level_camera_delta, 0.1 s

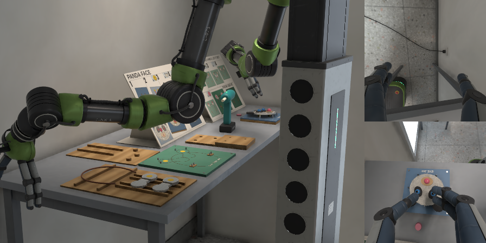R 347 373 2195, 49 86 -14, -32 2 -95, 26, tips 0 -22 145, 12 21 147, -12 21 147. L -405 428 1103, -17 99 -3, -81 -12 57, 126, tips 0 75 145, 12 -74 147, -12 -74 147. Base. Camera 495, 0 23 97, 100 0 0

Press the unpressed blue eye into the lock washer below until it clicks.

R502513493507502521491t500502499i500497499m500498499 L500500500 B500500500
